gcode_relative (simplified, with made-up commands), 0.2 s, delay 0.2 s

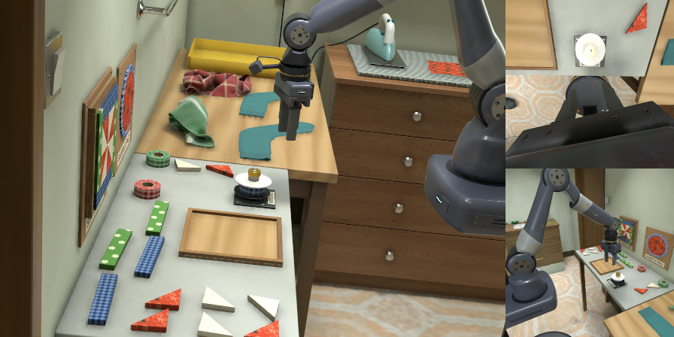R 509 -29 172, -1 0 -100, 24 -97 0, 46. Base. Camera 728 1629 736, -9 -93 -37, -99 5 11

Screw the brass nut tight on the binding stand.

M2
